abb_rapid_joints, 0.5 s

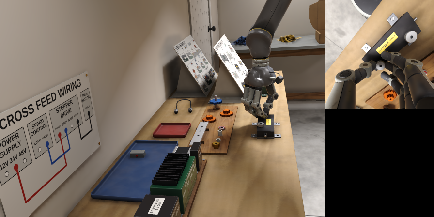R joints 43 45 27 116 -51 33 -58, 505 -162 58, 0 0 -100, 42 91 0, 20, tips 0 -21 175, 30 12 176, 0 23 178, -30 14 176. Torso joints 881. Base. Camera -36 990 520, 64 -70 -32, -76 -64 -11
MoveAbsJ [43.3,45.1,27.2,116.1,-51.0,33.4,-58.1], vmax, fine, tool0;
g_MoveTo 20.1;
Set_thumb [0.0,-20.5,175.4];
Set_index [30.3,11.6,175.7];
Set_middle [0.0,22.9,178.3];
Set_ring [-30.3,14.0,175.8];
Set_torso [881.1];
Set_base [0.0,0.0,0.0];

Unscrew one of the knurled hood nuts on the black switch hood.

MoveAbsJ [51.9,48.8,37.6,116.2,-65.0,39.6,-111.8], vmax, fine, tool0;
g_MoveTo 5.3;
Set_thumb [0.0,-9.9,171.5];
Set_index [30.3,11.8,175.3];
Set_middle [0.0,13.2,175.3];
Set_ring [-30.3,14.1,175.8];
